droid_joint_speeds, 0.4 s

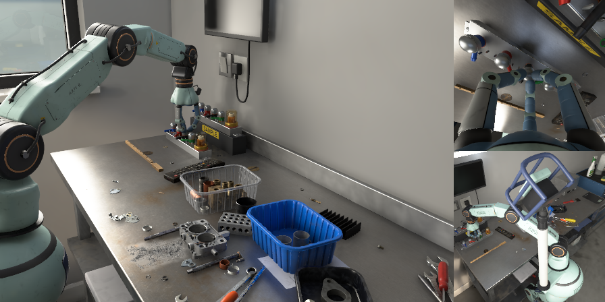R joints -31 47 52 -5 72 121, 550 336 66, 1 1 -100, 3 -100 0, 11, tips 0 -14 144, 9 8 145, -12 9 145. Torso joints 237. Base. Camera -73 -946 488, 50 80 -34, 85 -52 1

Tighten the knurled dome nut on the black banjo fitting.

[0.00, -0.01, 0.01, 0.01, -0.01, 0.25, 0.90, 0.000, 0.002, 0.000, 0.001, 0.000, 0.003, -0.001, -0.003, 0.000, 0.000, 0.000, 0.000, 0.000]
